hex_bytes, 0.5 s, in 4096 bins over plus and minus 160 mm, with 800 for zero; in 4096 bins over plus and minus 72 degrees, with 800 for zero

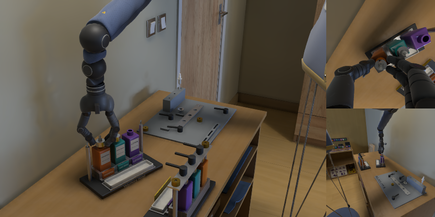R -213 677 1168, 0 100 1, 99 -1 16, 29, tips 0 -27 177, 15 25 178, -15 26 178. Base. Camera 841, 0 43 90, 100 -1 0

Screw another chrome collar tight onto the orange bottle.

8007FA8018047FE853E0E80083E7F48007C28028007BF7FF800800800
